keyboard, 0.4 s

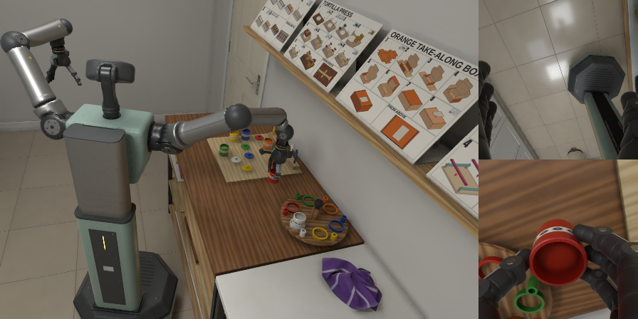R 287 965 1270, -1 100 3, -4 -3 100, 49, tips 0 -34 145, 23 23 147, 0 33 146, -23 23 146. L -818 785 1653, 0 100 0, 100 0 -6, 126, tips 0 76 145, 23 -74 147, 0 -74 147, -23 -74 147. Base. Camera 1104, 7 58 81, 99 -12 0

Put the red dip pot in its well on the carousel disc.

R> d57 f1 s77 x15
